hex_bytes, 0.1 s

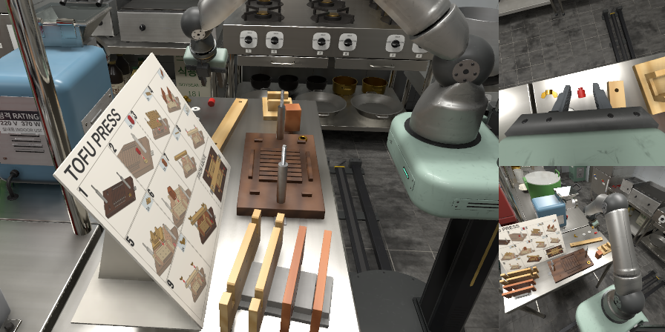R -100 450 1123, 10 86 50, 98 0 -20, 41. Camera 522, 1 55 84, 100 -1 0

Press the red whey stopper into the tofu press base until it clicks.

7D77F87EA8528BD7A2A08
